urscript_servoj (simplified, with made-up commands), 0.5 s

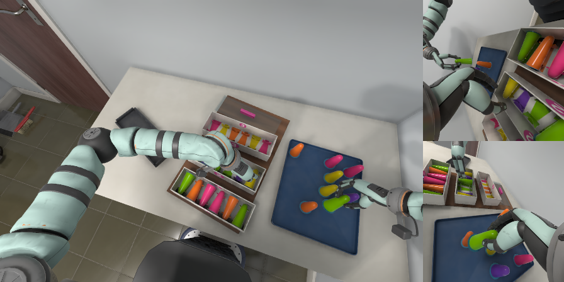R joints 18 60 -3 101 118 -96 15, 424 -337 166, -26 18 -95, 77 63 -10, 17, tips 14 23 104, 18 53 105, 3 53 105. L joints 69 33 -69 102 87 -64 -16, 430 -42 135, 34 2 -94, 28 95 12, 35, tips 12 -14 104, 18 -62 105, 4 -62 105. Torso joints 282. Base. Camera 237 -29 760, 39 17 -91, 31 -95 -5
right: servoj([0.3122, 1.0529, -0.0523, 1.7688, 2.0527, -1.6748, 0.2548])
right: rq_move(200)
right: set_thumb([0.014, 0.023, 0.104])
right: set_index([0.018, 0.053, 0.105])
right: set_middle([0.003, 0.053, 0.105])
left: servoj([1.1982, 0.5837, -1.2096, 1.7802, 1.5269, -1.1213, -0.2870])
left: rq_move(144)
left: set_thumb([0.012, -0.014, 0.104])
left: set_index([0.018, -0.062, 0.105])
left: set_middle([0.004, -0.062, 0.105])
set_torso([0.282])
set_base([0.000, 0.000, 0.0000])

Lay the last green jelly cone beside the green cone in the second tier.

right: servoj([0.7114, 0.9073, -0.3710, 1.5061, 2.2707, -1.7578, 0.5329])
right: rq_move(246)
right: set_thumb([0.015, 0.032, 0.102])
right: set_index([0.017, 0.047, 0.103])
right: set_middle([0.004, 0.051, 0.104])
left: servoj([1.0769, 0.4514, -1.1841, 1.9132, 1.0500, -0.9786, -0.2486])
left: set_thumb([0.012, -0.015, 0.104])
left: set_index([0.018, -0.061, 0.105])
left: set_middle([0.004, -0.063, 0.105])
set_base([0.000, 0.000, 0.0002])
